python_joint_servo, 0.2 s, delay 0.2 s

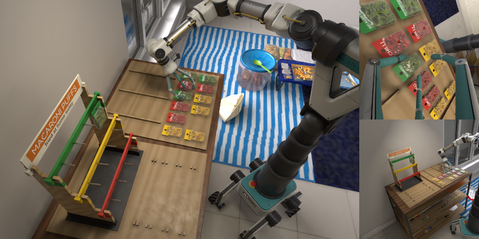R joints 41 84 -69 83 112 -88 -82, 259 -570 66, -40 41 -82, 34 90 29, 75, tips 0 -44 199, 38 22 200, -38 22 200. Torso joints 442. Base. Camera 844 189 1020, -37 -50 -79, -83 55 4
arm.servo_j([0.708, 1.460, -1.200, 1.441, 1.951, -1.535, -1.433])
arm.gripper.move(0.075)
arm.move_thumb(0.000, -0.044, 0.199)
arm.move_index(0.038, 0.022, 0.200)
arm.move_middle(-0.038, 0.022, 0.200)
torso.move(0.442)
base.move(0.000, 0.000, 0.000)

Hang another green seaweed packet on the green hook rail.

arm.servo_j([0.681, 1.411, -1.210, 1.387, 1.937, -1.501, -1.456])
arm.gripper.move(0.064)
arm.move_thumb(0.000, -0.038, 0.199)
arm.move_index(0.033, 0.020, 0.200)
arm.move_middle(-0.032, 0.018, 0.200)
